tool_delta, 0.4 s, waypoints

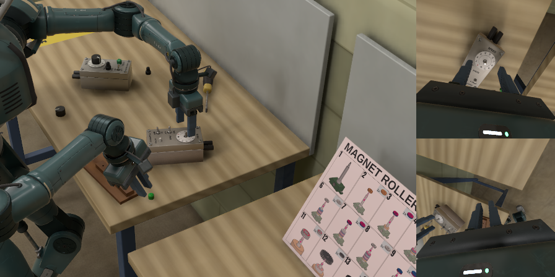R -128 1101 1180, 33 93 16, -46 30 -84, 15. L -38 1137 1466, 0 100 0, 45 0 -89, 58. Base. Camera 1247, 1 63 78, 100 -2 0

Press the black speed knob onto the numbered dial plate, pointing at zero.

L500500470500500500500 B500500500
